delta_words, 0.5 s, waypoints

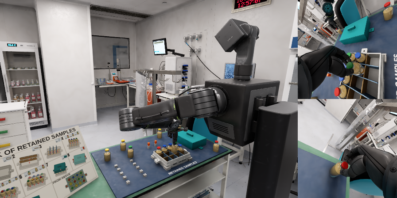R 273 530 1419, -3 99 10, -30 -10 95, 29, tips 12 19 105, 20 60 105, 6 60 106, -8 33 56, -18 32 50. L 164 498 981, 0 100 0, -21 0 -98, 18, tips 12 -24 105, 20 -55 105, 5 -54 106, -8 -34 52, -18 -34 47. Base. Camera 1515, 0 22 98, 100 -1 0

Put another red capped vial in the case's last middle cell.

R down 2 close 12t500504499i500490500m500494499r500500500l500500500 L right 1 down 30 close 3t500499500i499502500m500501500r500500500l500500500 B500500500
